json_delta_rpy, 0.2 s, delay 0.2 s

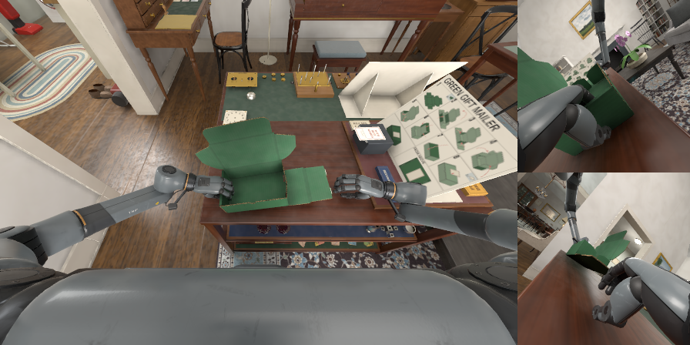R 426 -317 836, 18 64 -74, 21 71 67, 31, tips 17 23 123, 26 71 125, 6 71 125, -15 71 121. L 411 125 821, 1 -43 -90, -3 90 -43, 4, tips 15 -37 122, 24 -57 123, 6 -58 123, -14 -58 120. Base. Head 0 58. Camera 118 0 1467, 53 0 -85, 0 -100 0

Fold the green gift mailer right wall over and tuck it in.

{"right": {"position": {"x": 0.3, "y": 10.3, "z": -1.4}, "rotation": {"roll": 0.1, "pitch": 0.0, "yaw": 0.5}, "grip": 0.33}, "left": {"grip": 0.00}}
